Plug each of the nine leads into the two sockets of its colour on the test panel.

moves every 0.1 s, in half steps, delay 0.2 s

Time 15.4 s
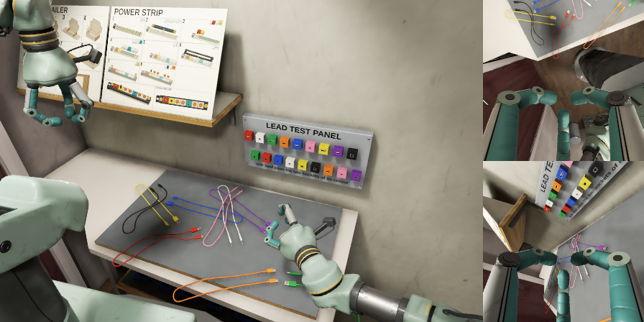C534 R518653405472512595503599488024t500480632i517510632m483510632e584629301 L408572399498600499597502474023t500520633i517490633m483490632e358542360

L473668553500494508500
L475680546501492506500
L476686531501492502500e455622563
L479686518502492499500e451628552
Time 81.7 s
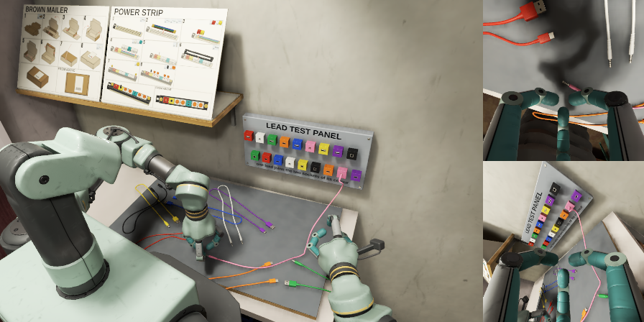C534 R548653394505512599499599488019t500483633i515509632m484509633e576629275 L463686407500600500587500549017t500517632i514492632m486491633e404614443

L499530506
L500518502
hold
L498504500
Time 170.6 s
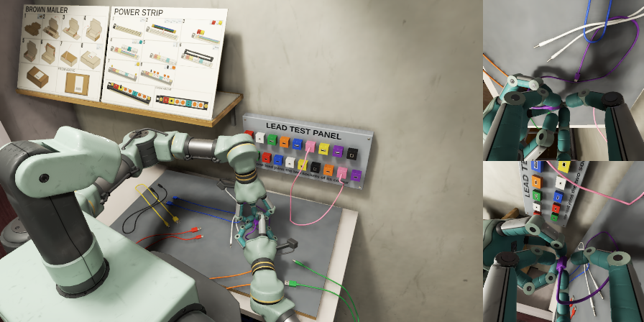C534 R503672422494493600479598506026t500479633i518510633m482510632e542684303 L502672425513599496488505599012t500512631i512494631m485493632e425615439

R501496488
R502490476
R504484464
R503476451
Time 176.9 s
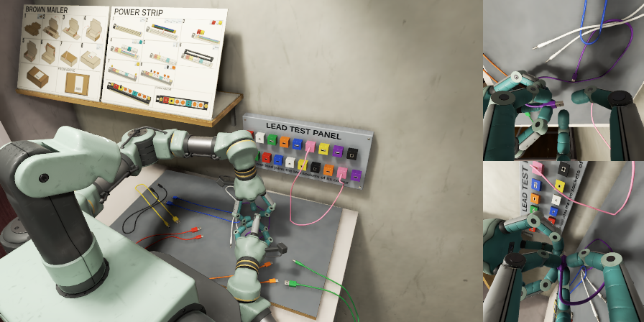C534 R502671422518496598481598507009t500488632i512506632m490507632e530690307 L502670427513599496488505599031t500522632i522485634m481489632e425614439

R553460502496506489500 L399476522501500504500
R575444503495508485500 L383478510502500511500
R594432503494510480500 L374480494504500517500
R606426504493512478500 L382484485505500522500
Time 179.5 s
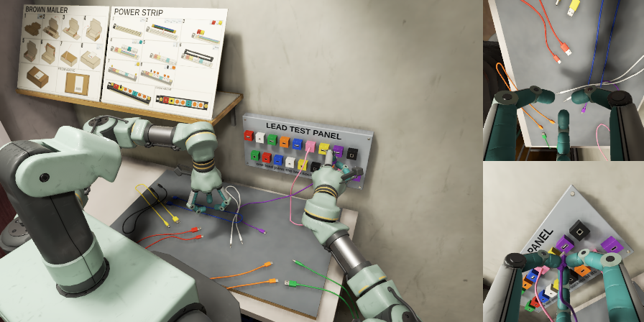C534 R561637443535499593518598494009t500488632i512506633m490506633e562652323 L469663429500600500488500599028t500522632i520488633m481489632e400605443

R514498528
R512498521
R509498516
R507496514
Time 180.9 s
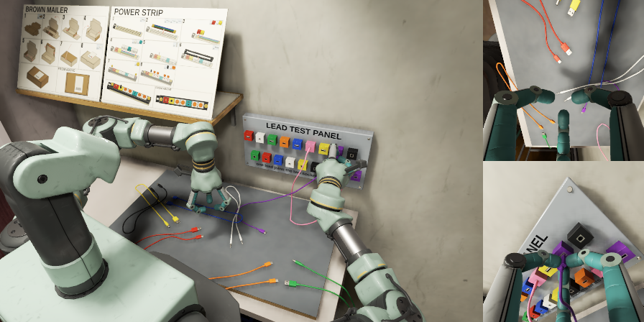C534 R565637451534502594514599492009t500488632i512506632m490506633e561649328 L469663429500600500488500599028t500522632i520488633m481489632e400605443

R497496495t500497501i502502501m496502500
R494496490t500497501i502501501
R491494486t500499500
R490494481m500500501
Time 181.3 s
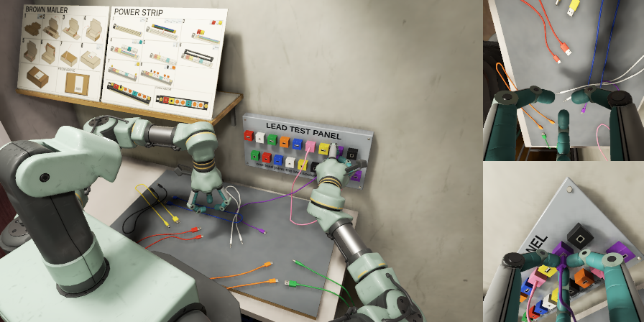C534 R565637451534503594514599492012t500486632i512507632m489507632e561649328 L469663429500600500488500599028t500522632i520488633m481489632e400605443

R490492481m501500500
R491494484
hold
hold
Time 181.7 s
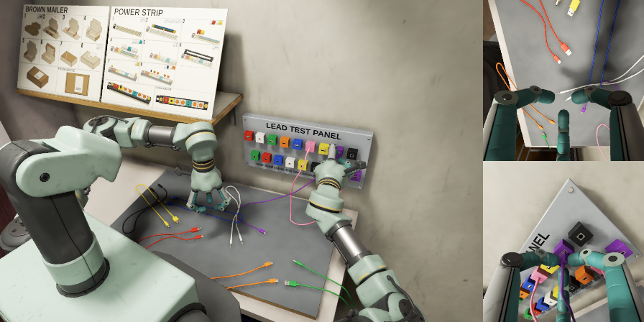C534 R564637449534503594514599492016t500484633i514508633m486508633e562649327 L469663429500600500488500599028t500522632i520488633m481489632e400605443

hold
Rt500504500i496497499m503498500
R499496498t500505500i495497499m504497500
Rt500505500i495497500m504497500
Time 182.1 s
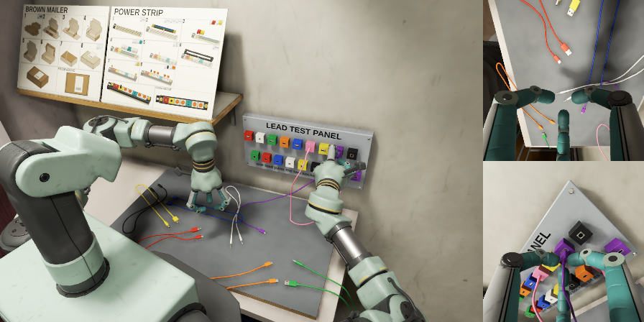C534 R563636448534503594514599492016t500484633i514508633m487508633e562649326 L469663429500600500488500599028t500522632i520488633m481489632e400605443

Rt500505500i501501500m504497500
Rt500505500m504497500
Rt500503498i494497496m505497497
Rt500508493i485491490m512492490
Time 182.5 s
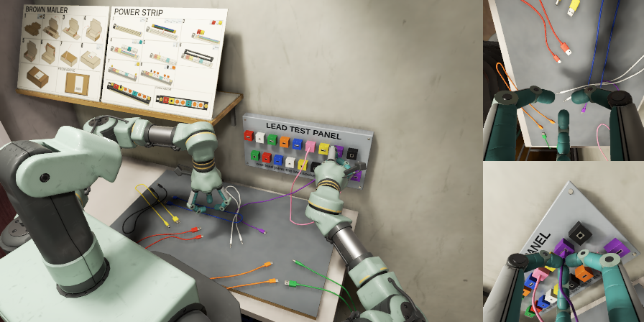C534 R563636448534503594514599492006t500490633i511506633m491505633e562649326 L469663429500600500488500599028t500522632i520488633m481489632e400605443

Rt500511490i482489486m516490485
Rt500509493i488493492m513492489
R500496502t500511492i486492490m515490487
R503496507t500513490i484491487m517489484
R505496515t500515488i482490484m519488481
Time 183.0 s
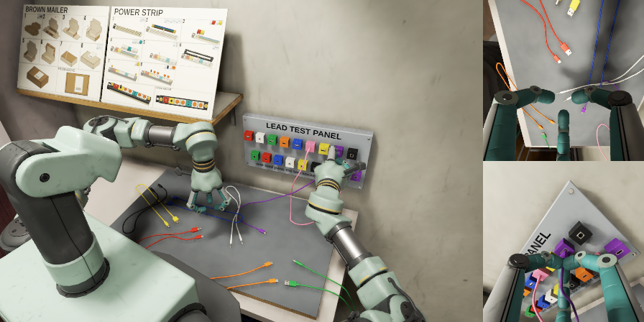C534 R563636448534503594514599492001t500492632i506504631m493505632e562649326 L469663429500600500488500599028t500522632i520488633m481489632e400605443

R509498523t500517486i480488481m521487478
R513498525t500518485i478487479m523486476
R514498528
R515498526500500500500
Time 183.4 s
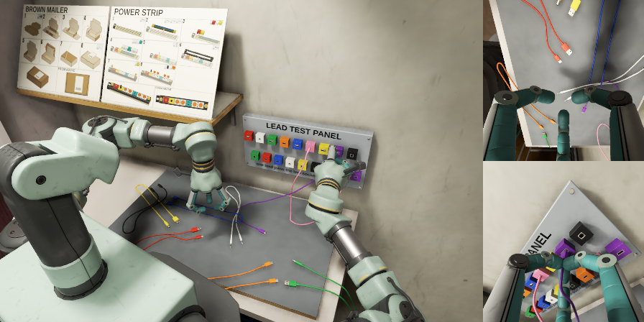C534 R563636448534502594514599492001t500492632i506504630m493505632e562649327 L469663429500600500488500599028t500522632i520488633m481489632e400605443

hold
hold
hold
R500498510 L504500499500510500500t500497500i497502499m503501500
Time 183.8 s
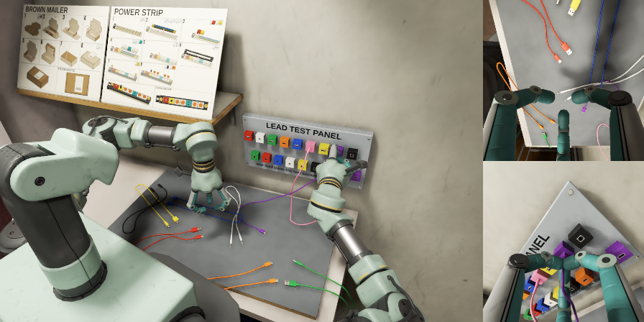C534 R564636449534502594514599493001t500492631i507504630m493506632e562648328 L469663429500600500488500599028t500522632i520488633m481489632e400606443

R497498503i478487479 L511504496500522500500t500499499i497502498m502501499
Rt500511491i484491486m517488484 L525508489500542500500t500498499i495503497m504502498
R495498503t500500497i498498496m503496494 L537510484500560500500t500501500i500501500m500500501
R494496499t500491501i508504502m493502500 L547512476500576498500t500499500i498501500m502501500
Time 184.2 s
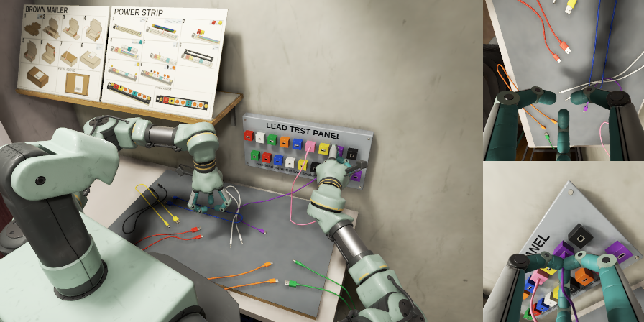C534 R564636449534502594514599493001t500492631i507504631m493506632e562649328 L470664429500600500494500600024t500520632i517490632m483490632e401605443

R490494491501500502500t500490502i510506503m491504501 L551512475500584498500t500498501i500500501m500500501
R480490471504504507500t500490503i510507504m490505503 L551514473500590498500t500499500i499501500m502501499
R474488451507508512500t500497501i508506503m496503501 L552516471500590500500t500499501i500500501m500500501
R465482428510512519500i502502501m499500500 L549522472500590500500
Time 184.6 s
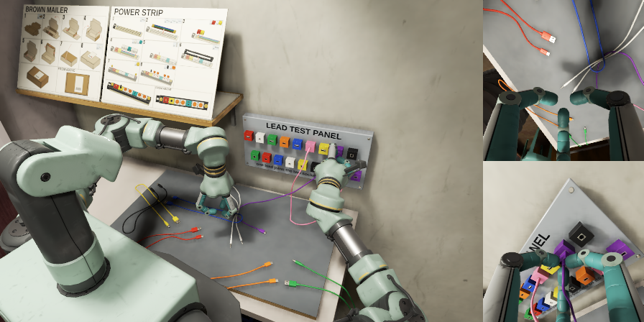C534 R564636449534502594513599493016t500483632i513507632m486508632e562649327 L477666426500600500534500594021t500519632i516491632m484491632e408605443

R459478412513514522500i499500500 L547528476500590500500
R452476397510512517500 L544536479500590498500
R448480387506506512500t500499500m500501500 L543540481500592498500
R452496380501496506500m500501500 L543542481500592498500
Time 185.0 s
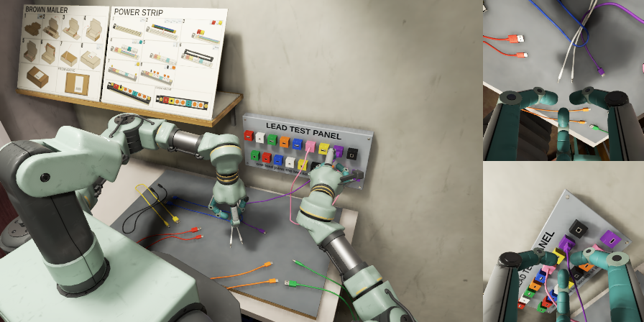C534 R559634438540501592503600497022t500482633i517510633m484509633e561654323 L486670422500600500575500566020t500518633i516491632m484491633e417604441

R459518376495484503500 L543540481500592498500
R470546374491470502500 L543540483500592500500
R479568376489462502500 L542538485500592500500
R485580379487456503500 L539534499500594500500
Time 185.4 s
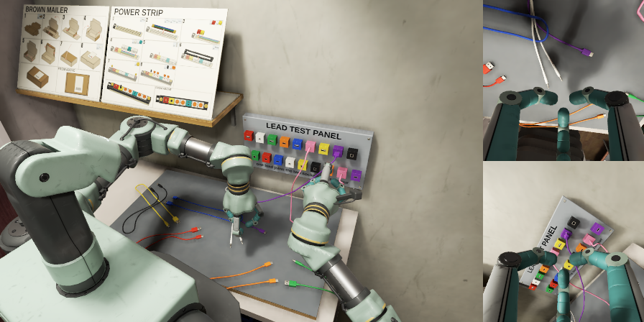C534 R552634422539502592499600498022t500481633i516510633m484510633e562659312 L492676420500600500596500528020t500518633i516491633m484491633e425605439

R487582386487456503500 L538526515500594498500
R489568405487462503500 L535518537500586498500
R490550430491470502500 L533510555500576498500
R491528459494482501500 L526504555500554498500
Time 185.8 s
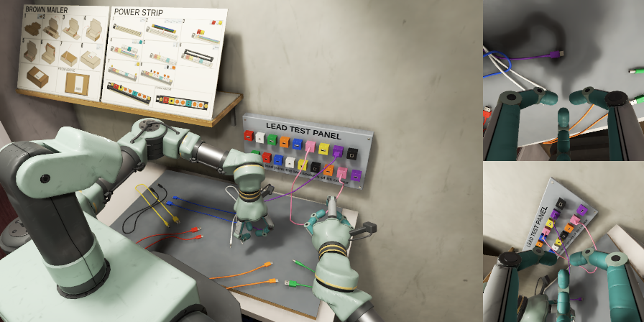C534 R549647401515509598499600491022t500481633i516510633m484510633e569653283 L499682419500600499596500471020t500518633i516491633m484491633e433606437

L520502548500536498500
L512500529
hold
hold
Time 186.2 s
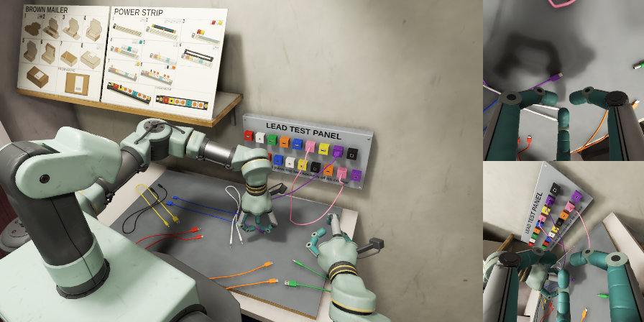C534 R548652394505512599500599488022t500481633i516510633m484510633e570647270 L504684428500600499583500444020t500518633i516491633m484491633e436606435

hold
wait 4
R496498501 L496498501
hold
hold
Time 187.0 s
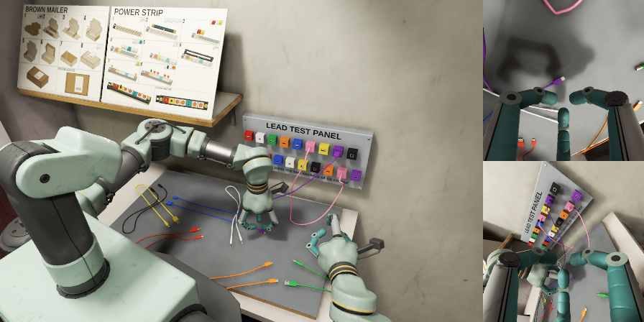C534 R548652394505513599500599487022t500481633i516510633m484510633e570647270 L505684429500600500582499443020t500518633i516491633m484491633e436606435

L496498499
R498496500
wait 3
Re507486506
Re514472509
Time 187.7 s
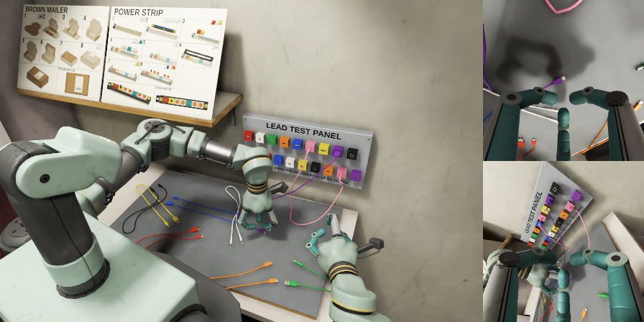C534 R548652394505513599500599487022t500481633i516510633m484510633e570647270 L504684429500600500582499443020t500518633i516491633m484491633e436606435

Re518460512
Re520456513
Re520452513
Re517456514
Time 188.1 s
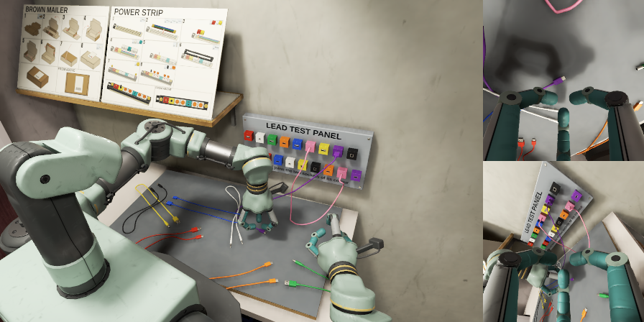C534 R548653394505513599500599487022t500481633i516510633m484510633e571643271 L504684429500600500582499443020t500518633i516491633m484491633e436606435

Re517454516
Re515456516
Re514456518
Re512460519
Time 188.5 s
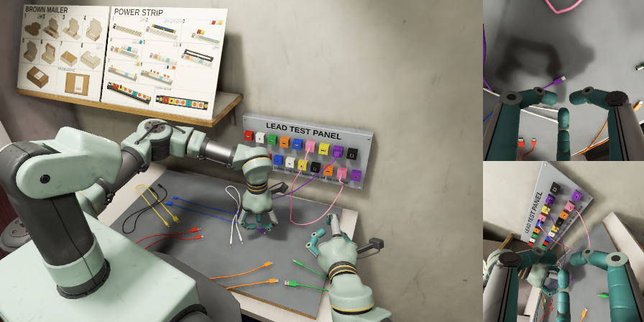C534 R548652394505512599500599488022t500481633i516510633m484510633e574636273 L504684429500600500582499443020t500518633i516491633m484491633e436606435

hold
hold
hold
hold
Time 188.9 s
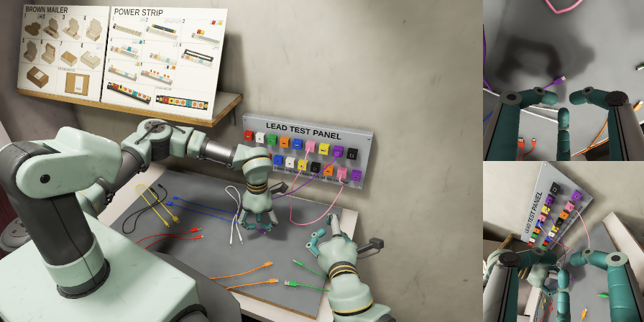C534 R548652394505512599500599488022t500481633i516510633m484510633e576630275 L504684429500600500582499443020t500518633i516491633m484491633e436606435

hold
L503508503
L511520507500502500500
L519538508
L524550510500504500500
L521552509
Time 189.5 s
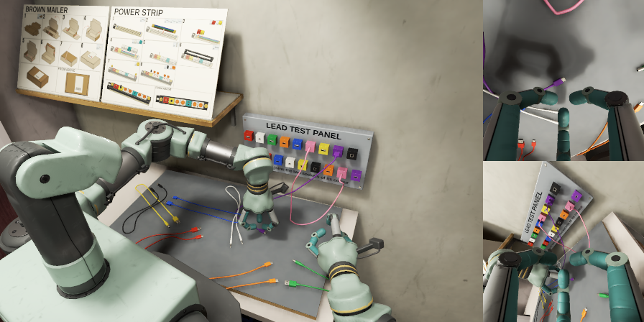C534 R548652394505513599500599487022t500481633i516510633m484510633e576629275 L505685429500600500582499443020t500518633i516491633m484491633e437607435

L511544507502502500500
L503530503
L498518500
L498508500
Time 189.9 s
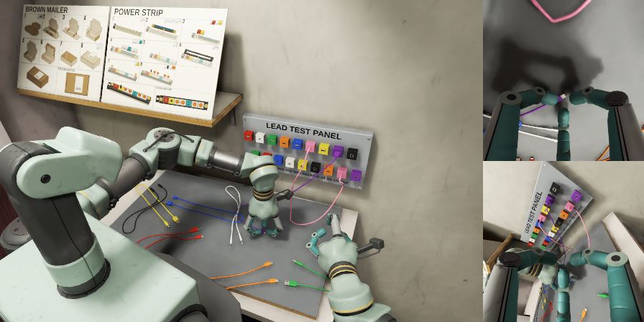C534 R548652394505513599500599487022t500481633i516510633m484510633e576629275 L509692431500600499581500441020t500518633i516491633m484491633e441613433

hold
hold
Lt500496500i497502500m503502500
Lt500495500i496502500m504503500
